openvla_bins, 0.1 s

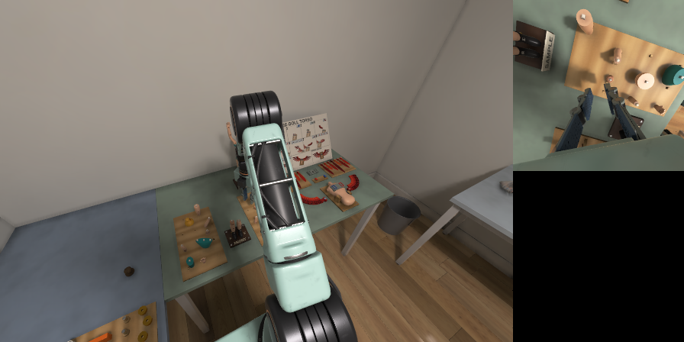R -37 131 916, 2 72 69, 85 35 -40, 29. Base. Camera 766, 0 -77 -64

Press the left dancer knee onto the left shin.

135 127 125 124 132 133 54 128 128 128
